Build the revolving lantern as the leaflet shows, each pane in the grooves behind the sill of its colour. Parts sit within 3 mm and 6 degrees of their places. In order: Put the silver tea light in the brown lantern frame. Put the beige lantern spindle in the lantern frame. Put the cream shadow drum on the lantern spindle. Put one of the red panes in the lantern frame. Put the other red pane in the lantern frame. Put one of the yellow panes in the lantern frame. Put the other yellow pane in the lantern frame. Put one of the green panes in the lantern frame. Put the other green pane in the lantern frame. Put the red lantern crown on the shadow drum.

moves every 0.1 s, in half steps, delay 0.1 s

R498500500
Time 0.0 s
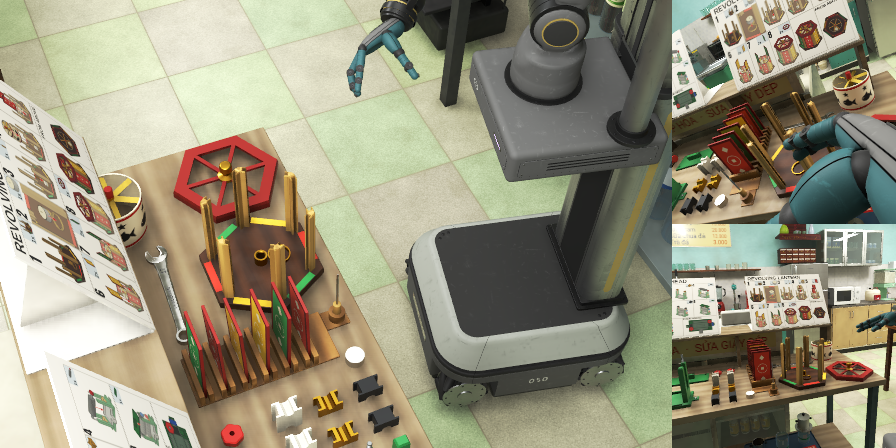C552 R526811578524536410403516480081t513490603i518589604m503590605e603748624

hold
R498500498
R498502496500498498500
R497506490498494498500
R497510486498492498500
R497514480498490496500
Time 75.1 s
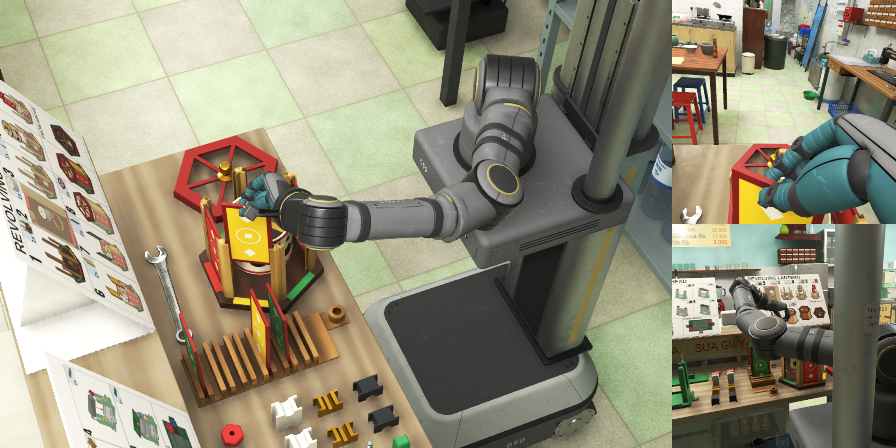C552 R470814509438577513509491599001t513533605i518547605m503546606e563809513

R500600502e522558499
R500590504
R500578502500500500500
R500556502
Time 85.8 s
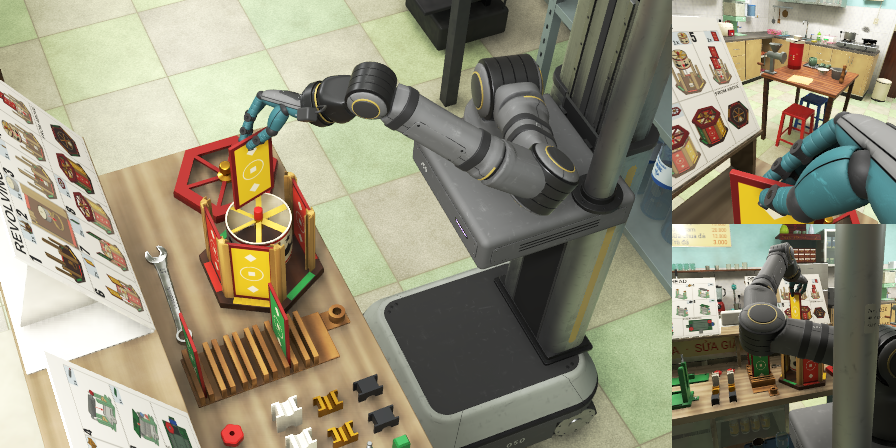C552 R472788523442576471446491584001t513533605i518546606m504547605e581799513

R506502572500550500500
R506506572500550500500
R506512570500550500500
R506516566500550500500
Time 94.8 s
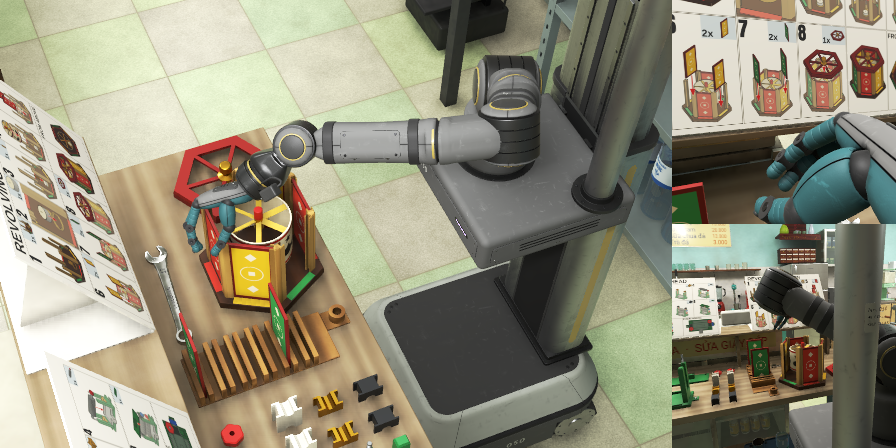C552 R454825497485579440402496520016t513525604i518553605m504553605e563781521

R473518441496448504500
R475522441496448504500
R477524441494448504500
R481530443494448504500e425542516
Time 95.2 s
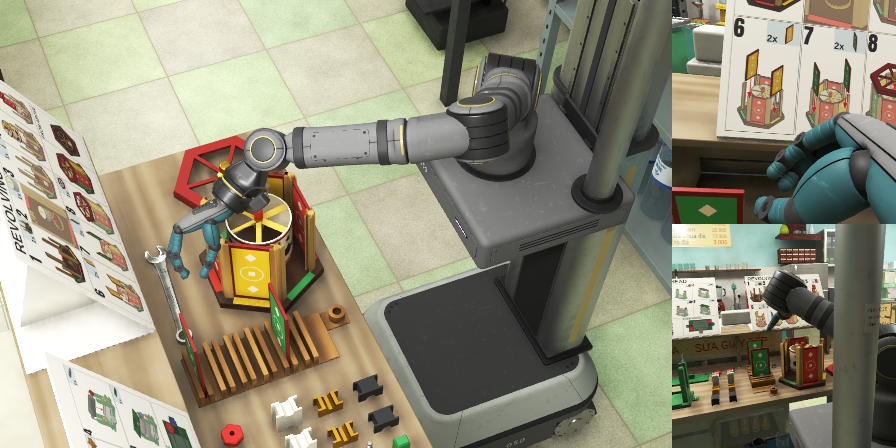C552 R450828487500578437401494492016t513525604i518553605m504553605e552784524

R487534447494450502500
R493540452496462502500
R500540460498474500500
R502532472498486500500
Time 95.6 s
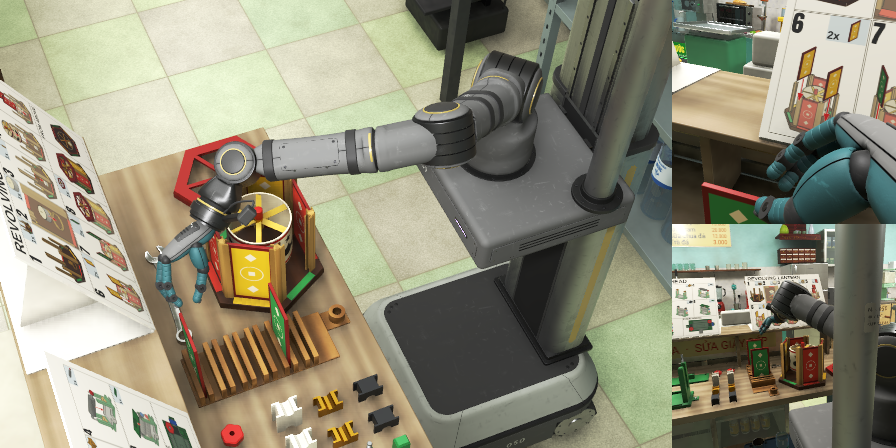C552 R449833478514577437406491468016t513525604i518553605m504553605e543790526

hold
hold
hold
hold
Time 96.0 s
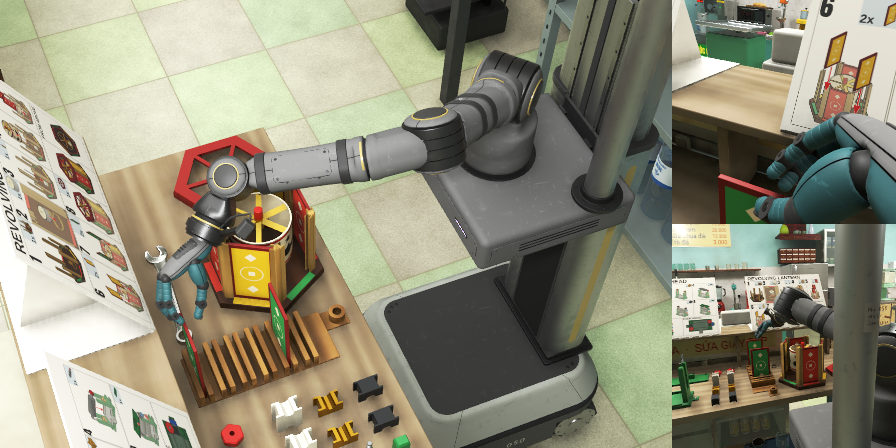C552 R449836475517576437407491464016t513525604i518553605m504553605e541792526

R498500500
R496504496
R497512488
R501522482
R505526478
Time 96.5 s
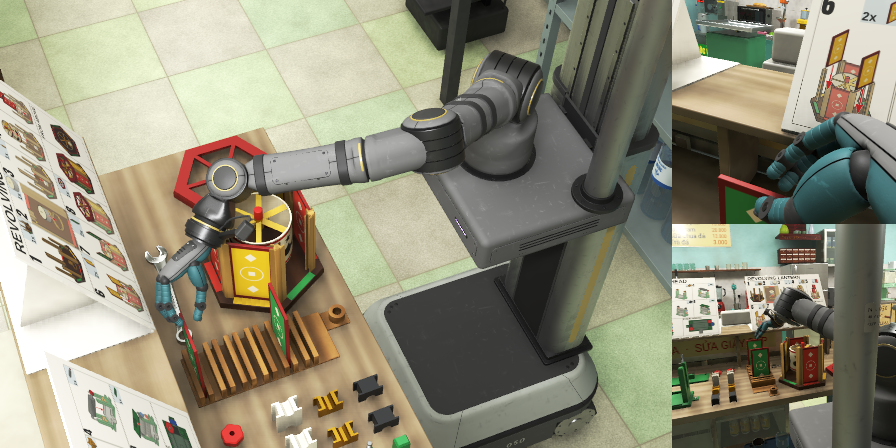C552 R449837474517576437407491464016t513525604i518553605m504553605e541793526

R507528478
hold
R502510492
hold
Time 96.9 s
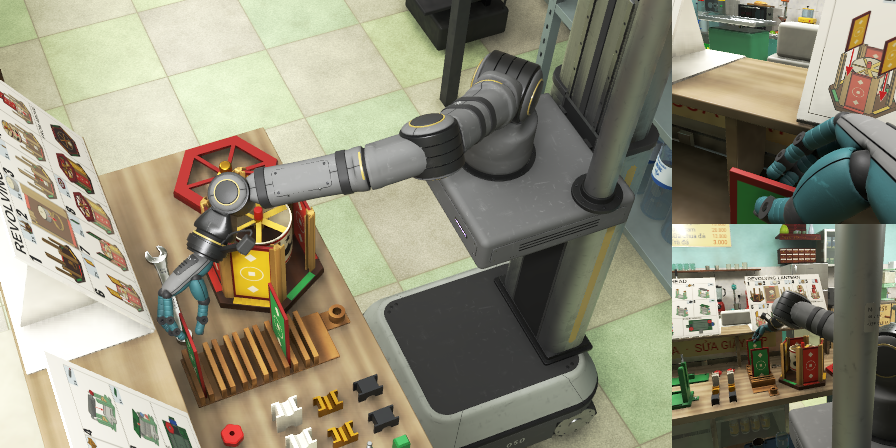C552 R450841471517576437407491464016t513525604i518553605m504553605e541795525

Rt500502500i500498500m500497500
R500500502t500504500i500495500m500495500
Rt500504500m500495500
Rt500504500i500495500m500494500
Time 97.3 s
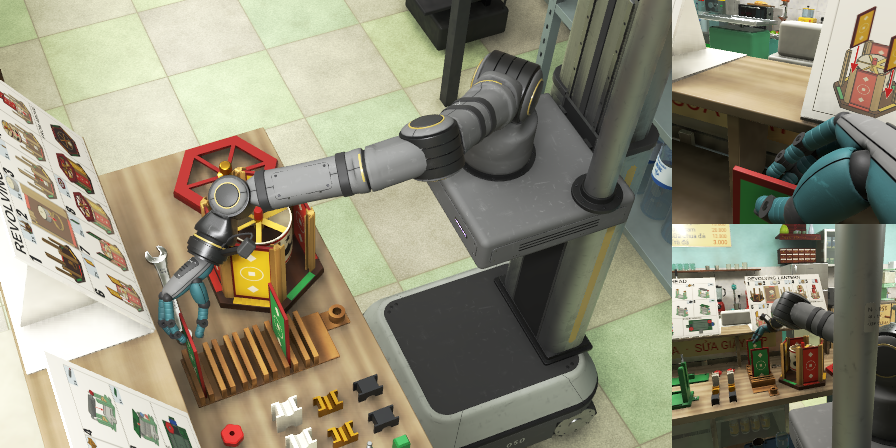C552 R450841471517576437407491464011t513527604i518551605m504550606e541795525

Rt500504500i500495500m500494500
Ri500495500m500494500
Rt500504500i500495500
Rt500503499i499498499m500499499
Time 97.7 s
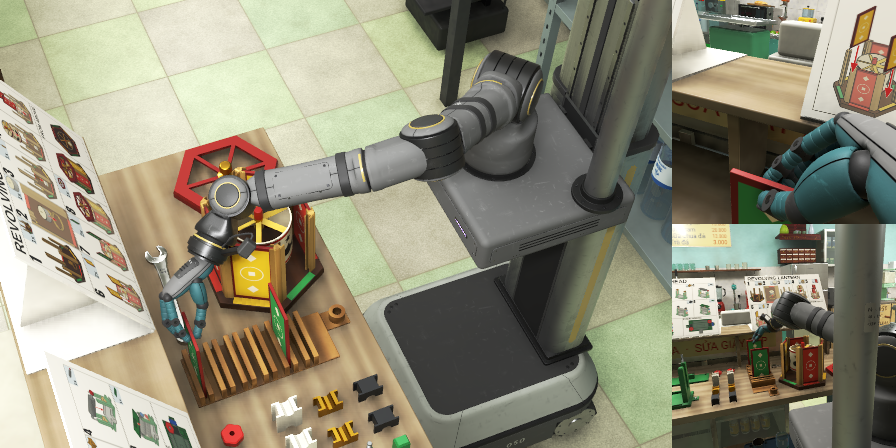C552 R450841471517576437407491464003t513530605i518546606m504545606e541795525

Rt500506498i499498498m500499498
hold
Rt501507498i500496499m500496499
Ri500495499m500495499
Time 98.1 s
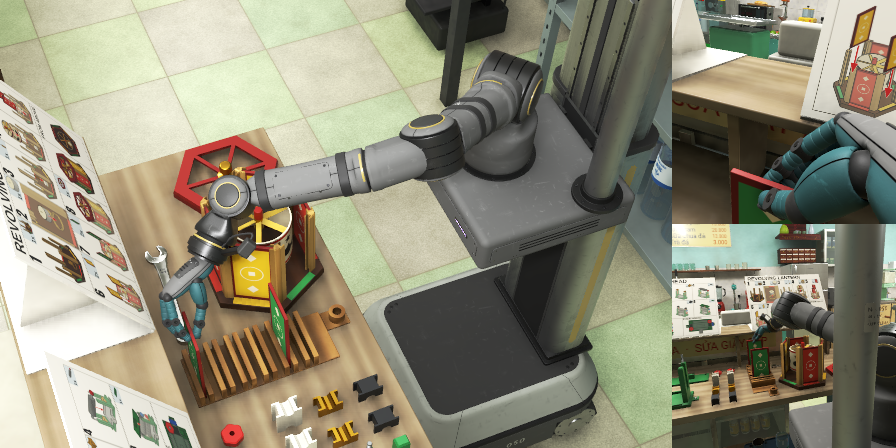C552 R450841471517576437407491464002t513531604i518545605m504545605e541795525

hold
hold
hold
R500476502
R500450502
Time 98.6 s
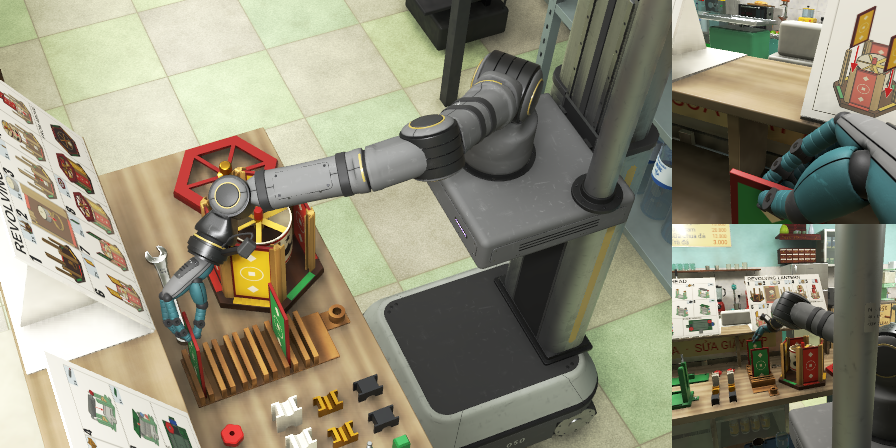C552 R450841471517576437407491464001t513530604i518544605m504544606e541795525

R500414500e506474506
R502390504500502500500e510464507
R513380515500514500500e540450498
R526380531500530500500
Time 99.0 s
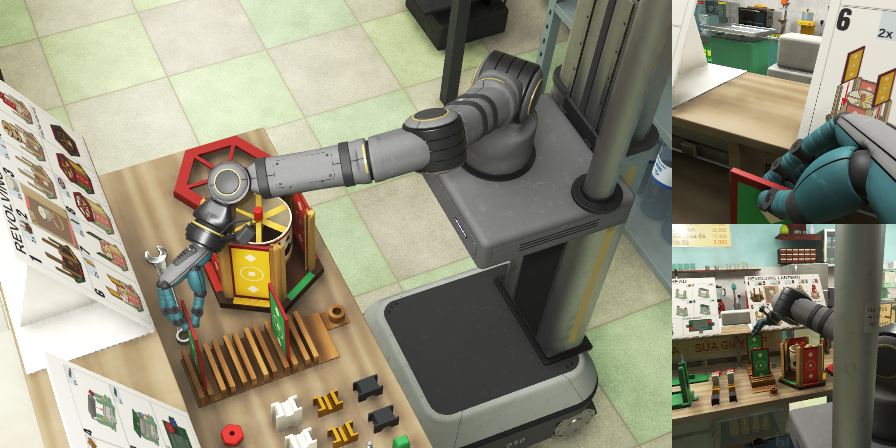C552 R450829471516576437407491465001t513530604i518544605m504544606e543789526

R543388548500544500500
R553398559500550500500
R564410571498552500500e628440491
R568418578498552500500e630454497
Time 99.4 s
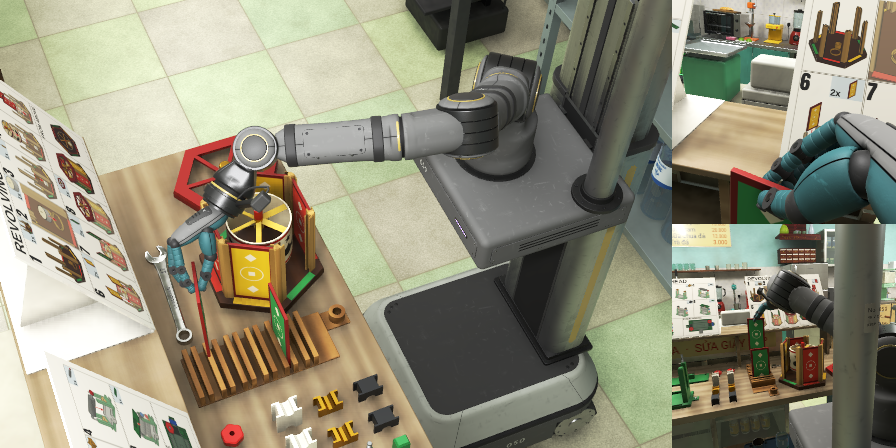C552 R456811477502576435401491486001t513530604i518544605m504543606e560778524

R573426586500552498500e630470499
R577432590500554498500e626488499
R579440592500554498500e622506497
R581446594500554500500e618526495
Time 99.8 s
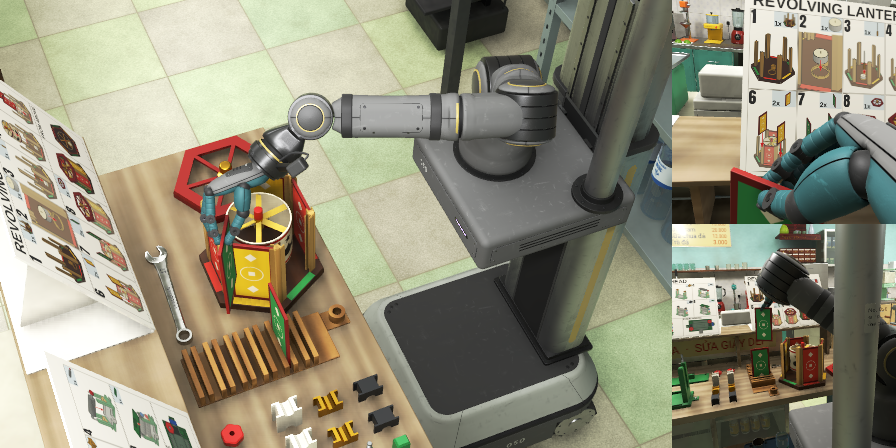C552 R467800490484576437401491514001t513530605i518544605m504543606e580775524

R583454595500552500500e610542492
R585464595500552500500t499507498i500497499e600558488
R583480595500552500500
R577498588500550500500
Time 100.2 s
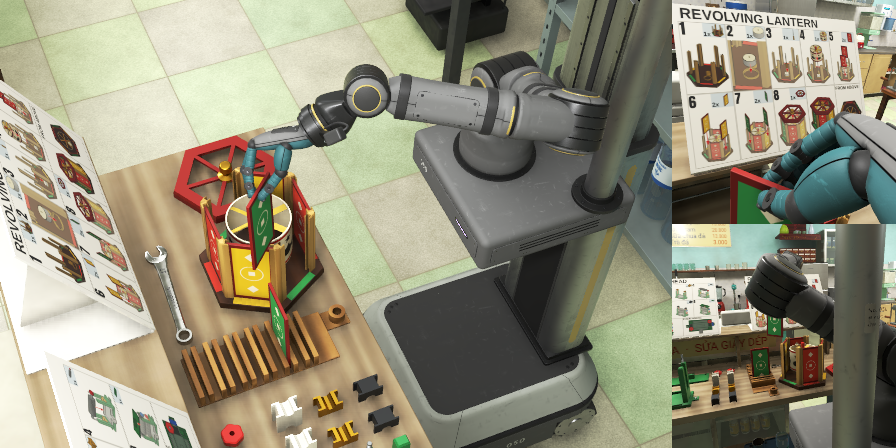C552 R477794504469576442408491538001t513530605i518545605m504543606e593779523

R558518569500540500500
R537530546502528500500
R517528525502516500500
hold
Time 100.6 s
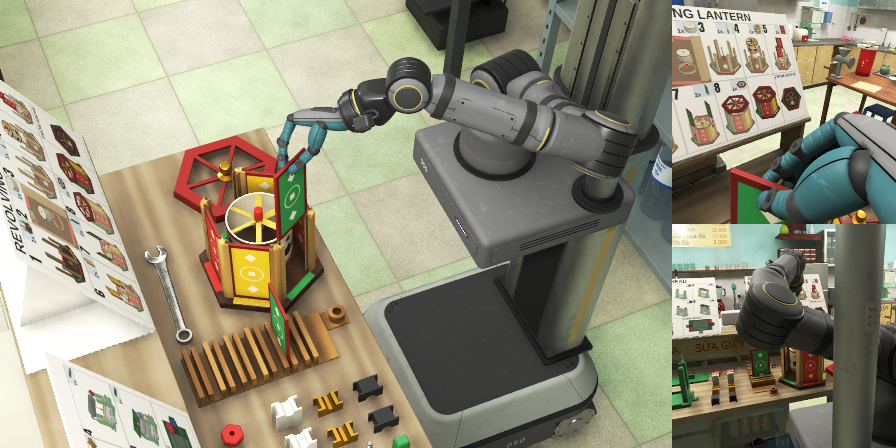C552 R488795516456575451420491559001t513530605i518545605m504544606e604791522

R500508506
hold
hold
hold
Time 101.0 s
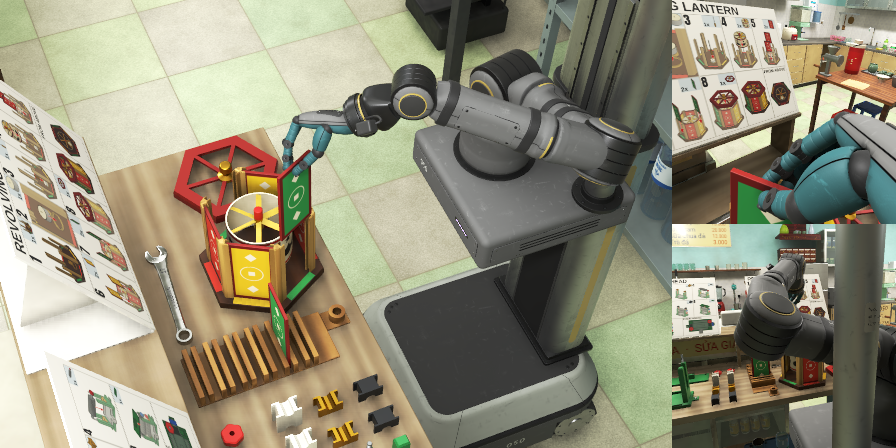C552 R488797517455576453421491561001t513530605i518545605m504544606e605792522

hold
hold
hold
R498500500
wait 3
R496510502502500500500
R494518502506498500500
R494518502
